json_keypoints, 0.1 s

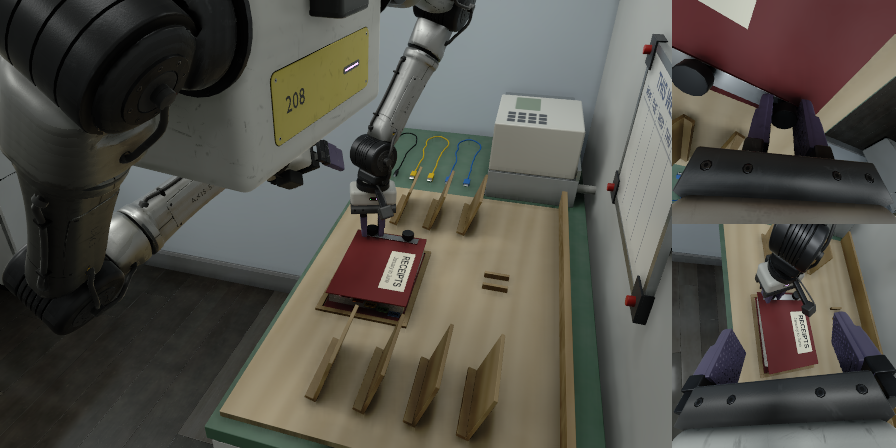R -92 275 285, 20 81 -55, 88 10 47, 94. L -52 450 73, 0 0 -100, -88 -47 0, 25. Base. Camera 364 -507 721, -40 75 -52, 89 46 -2
{"right": {"points": [-116.6, 177.4, 351.3, -142.2, 268.9, 258.4, -42.3, 280.3, 312.0]}, "left": {"points": [-52.6, 450.2, 192.6, -72.0, 439.1, 72.6, -32.4, 460.2, 72.7]}, "base": [0.0, 0.0, 0.000]}

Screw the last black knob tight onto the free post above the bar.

{"right": {"points": [-116.3, 177.8, 351.1, -141.8, 269.3, 258.2, -41.9, 280.7, 311.9]}, "left": {"points": [-52.5, 450.2, 192.6, -69.2, 449.1, 72.5, -34.3, 451.9, 72.8]}, "base": [0.0, 0.1, 0.000]}
